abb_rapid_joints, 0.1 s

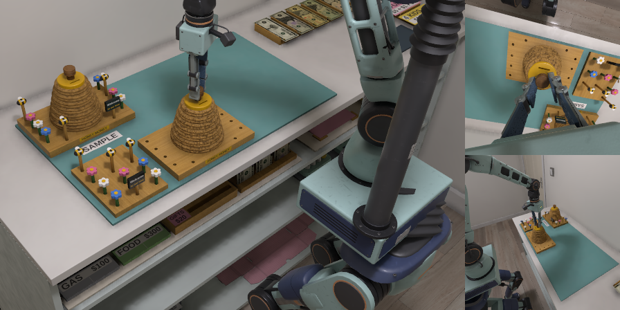R joints -30 17 -12 105 5 58 168, 456 152 187, 0 1 -100, -47 88 0, 28. Torso joints 314. Base. Camera -430 917 1021, 52 -53 -67, -68 -73 5
MoveAbsJ [-29.9,17.0,-12.5,105.4,4.6,57.7,167.5], vmax, fine, tool0;
g_MoveTo 28.0;
Set_torso [313.7];
Set_base [0.0,0.0,0.0];

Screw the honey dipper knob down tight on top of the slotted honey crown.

MoveAbsJ [-29.8,17.0,-12.5,105.4,4.7,57.7,167.4], vmax, fine, tool0;
g_MoveTo 40.2;
Set_base [-0.1,0.1,0.0];
